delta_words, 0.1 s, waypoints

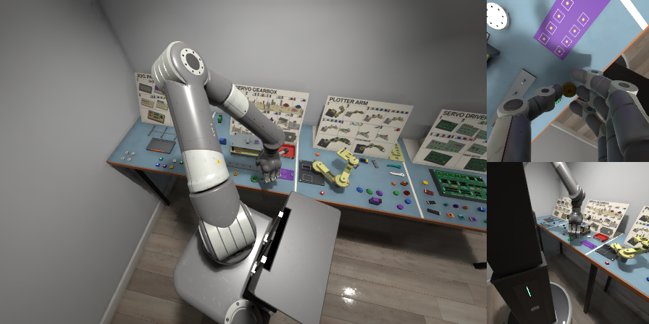R 116 808 469, 1 100 -4, 42 -4 -91, 20, tips 0 -19 175, 30 12 176, 0 24 179, -30 14 177. Base. Head -64 56. Camera 875, 0 83 56, 100 0 0

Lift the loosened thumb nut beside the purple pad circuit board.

R down 15 away 1 ccw 1 close 14t500507497i500500500m500490497r500500500 B500500500 E501500
